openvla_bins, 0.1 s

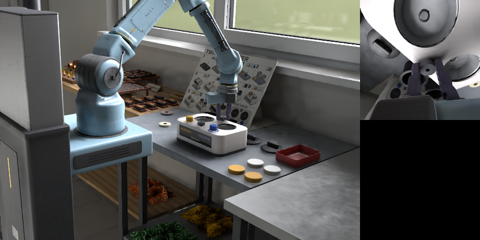R 167 -13 1625, -2 95 30, -98 4 -20, 24. Base. Camera 556, 2 -96 -29

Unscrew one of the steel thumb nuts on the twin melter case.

127 127 130 129 84 114 54 128 128 128
